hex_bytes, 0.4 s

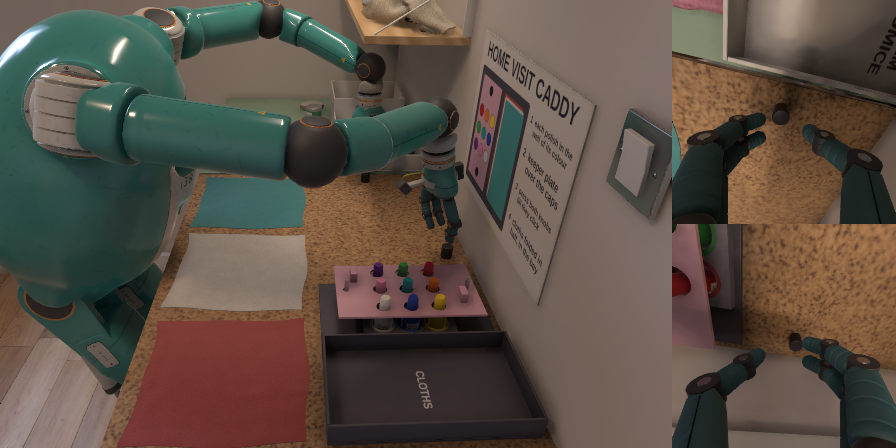R 225 544 891, 18 98 7, -30 -1 95, 40, tips 0 -30 146, 12 28 147, -12 28 147. L 99 573 1260, 3 100 -8, 97 -1 23, 40, tips 0 29 145, 12 -28 147, -12 -28 147. Base. Camera 1411, 1 52 85, 100 -3 0

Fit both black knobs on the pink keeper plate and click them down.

7468AA95380D80578AAD3800800800800800800800800800815806814800800800AE6800800800800800800800800800800800800
